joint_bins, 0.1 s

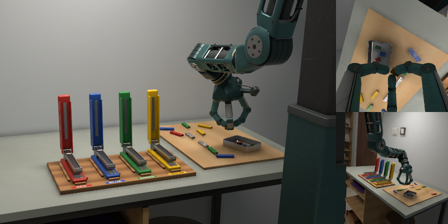R joints -10 7 77 -48 -96 -80, 399 -48 80, -4 -16 -99, 1 99 -16, 15, tips 0 -16 135, 14 8 136, -14 8 136. Torso joints 836. Base. Camera -759 659 473, 89 -38 -25, -39 -92 3

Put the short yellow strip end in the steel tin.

139 135 116 131 126 141 23 128 128 128 128 128 128 128 128 128 128 128 128 128
